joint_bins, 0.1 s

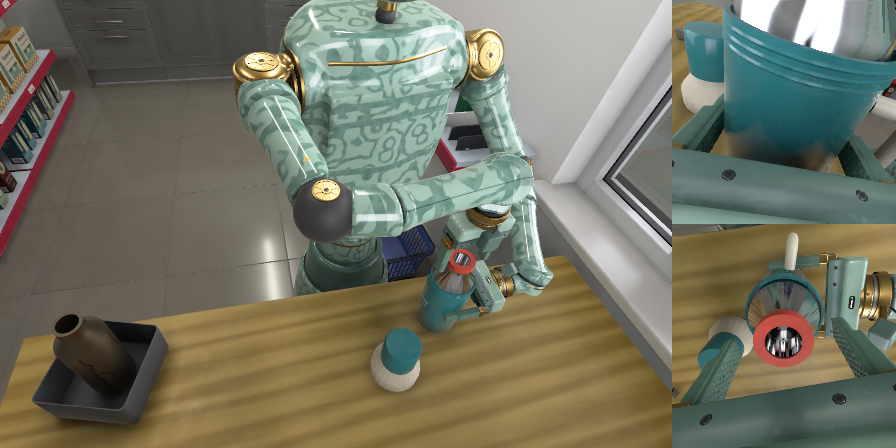R joints 89 5 -88 94 -132 113 -125, 400 44 227, 0 -1 -100, 6 100 -1, 90. L joints 30 27 -45 75 144 -83 105, 397 37 89, -21 -96 -18, -98 21 0, 93. Torso joints 378. Base. Camera 716 -397 817, -61 30 -73, 39 92 5

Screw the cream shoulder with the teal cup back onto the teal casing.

131 128 129 128 130 130 127 231 128 128 128 128 128 128 128 202 128 128 128 128
